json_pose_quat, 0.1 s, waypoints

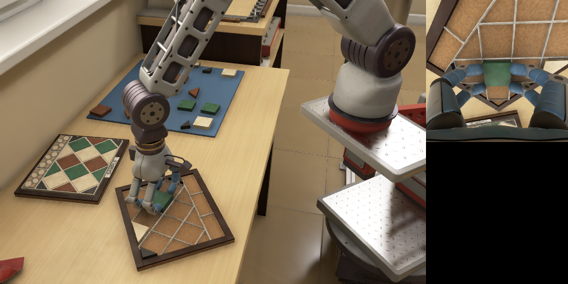R 886 -12 19, -1 0 -100, 79 62 -1, 40, tips 19 -28 131, 18 28 130, -18 28 130, -18 -27 130. Base. Camera 1085 645 670, -37 -72 -59, -89 46 0
{"arm": {"position": [0.886, -0.012, 0.019], "rotation": [0.004, -0.438, -0.899, 0.004], "gripper": 0.040, "thumb": [0.019, -0.028, 0.131], "index": [0.018, 0.028, 0.130], "middle": [-0.018, 0.028, 0.130], "ring": [-0.018, -0.027, 0.130]}, "base": [0.000, 0.000, 0.000]}

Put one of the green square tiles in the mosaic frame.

{"arm": {"position": [0.886, -0.012, 0.017], "rotation": [0.004, -0.434, -0.901, 0.004], "gripper": 0.025, "thumb": [0.019, -0.023, 0.129], "index": [0.018, 0.023, 0.129], "middle": [-0.018, 0.023, 0.128], "ring": [-0.018, -0.024, 0.129]}}
